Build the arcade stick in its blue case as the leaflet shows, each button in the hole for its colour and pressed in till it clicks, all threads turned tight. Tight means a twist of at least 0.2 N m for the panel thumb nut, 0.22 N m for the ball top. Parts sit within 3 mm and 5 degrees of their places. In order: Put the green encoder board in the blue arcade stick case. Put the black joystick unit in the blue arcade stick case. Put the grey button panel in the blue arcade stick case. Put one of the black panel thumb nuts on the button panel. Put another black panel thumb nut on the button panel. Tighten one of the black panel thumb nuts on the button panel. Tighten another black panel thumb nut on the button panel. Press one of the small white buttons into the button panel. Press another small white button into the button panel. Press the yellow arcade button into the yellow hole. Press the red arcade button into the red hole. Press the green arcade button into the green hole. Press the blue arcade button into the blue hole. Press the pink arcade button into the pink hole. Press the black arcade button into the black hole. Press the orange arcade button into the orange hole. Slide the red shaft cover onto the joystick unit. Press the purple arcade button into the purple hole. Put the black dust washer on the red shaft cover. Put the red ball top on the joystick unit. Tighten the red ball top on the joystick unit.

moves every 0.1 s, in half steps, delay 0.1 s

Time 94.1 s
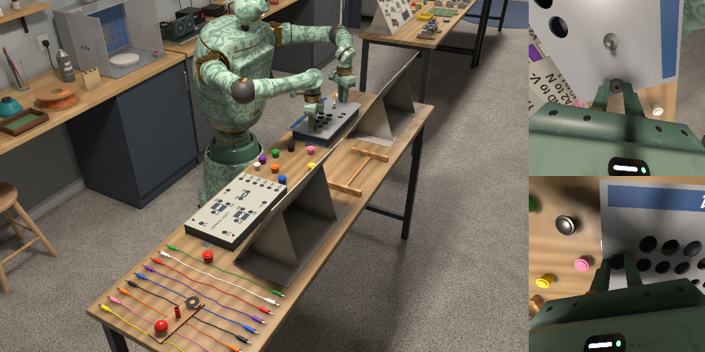C534 R539739691500600499538501592025e474680660 L580739755500600500462500592025e581688827

R499500504501618498500 L497500501500618500500
R499500504502618501500 L497500501497618501500
R499500504502618501500 L497500501497618501500
R499500504500618500500 L497500501497618501500
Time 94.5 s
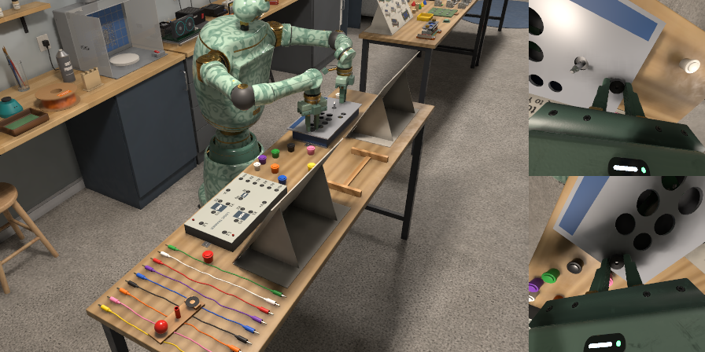C534 R539739691500600499596500529025e474686660 L580739755500600500547500588025e580695827

R499500504500616500500 L497500501499618502500
R499500504501618498500 L497500501499618502500e492538493
R499500504501618498500 L497500501497618501500
R499500504502618501500 L497500501497618501500
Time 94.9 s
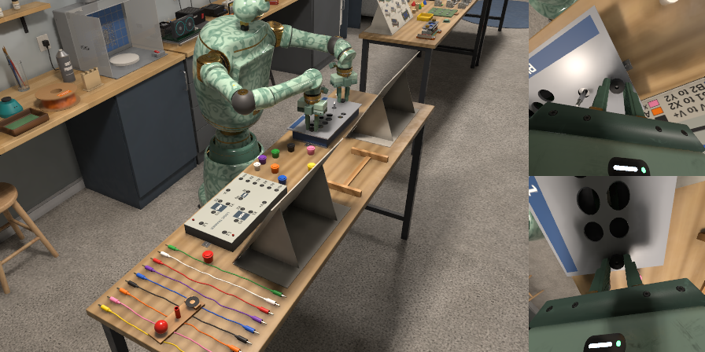C534 R539739691500600499583500445025e474691660 L580739755500600501598500520025e579701825

R499502504502610501500 L497500501497610501500
R499502504500568500500 L497500501500570500500
R499500504500524500500
hold
